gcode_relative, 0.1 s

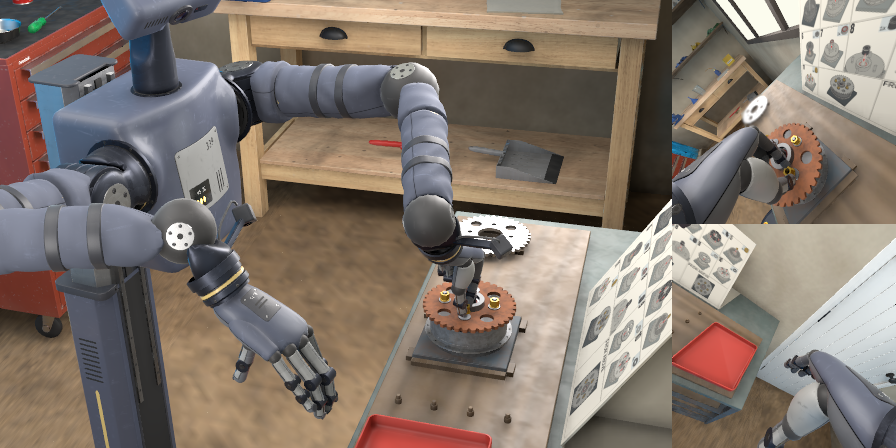R 468 -396 1105, 0 0 -100, 100 0 0, 96, tips 15 -12 123, 21 106 124, 4 106 125, -13 107 122, -28 104 102. L 552 40 974, 0 0 -100, -8 -100 0, 1, tips 15 -36 124, 16 -58 125, 7 -45 63, -10 -42 56, -22 -41 51. Base. Camera 939 -1207 1826, -38 79 -48, 91 42 -4

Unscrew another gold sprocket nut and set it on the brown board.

T2 G91 G1 X0.1 Y0.0 Z1.0 A0.0 B0.0 C0.0 S0.5
T2 M100 (ring) 0.4 -1.7 -0.8
